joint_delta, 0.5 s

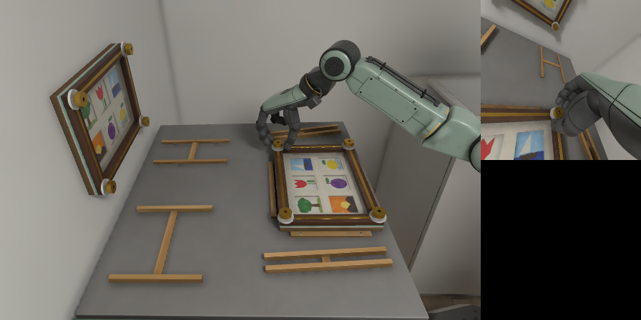R joints -18 24 93 -1 -78 2, 695 213 832, 3 1 -100, 96 28 3, 34, tips 19 29 149, 31 82 150, 8 83 150, -13 48 80. Torso joints 583. Base. Camera 186 765 1306, 63 -52 -58, -66 -75 -4

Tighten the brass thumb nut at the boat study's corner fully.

R500500499500501500481t500511500i500491500m500489499r500500500
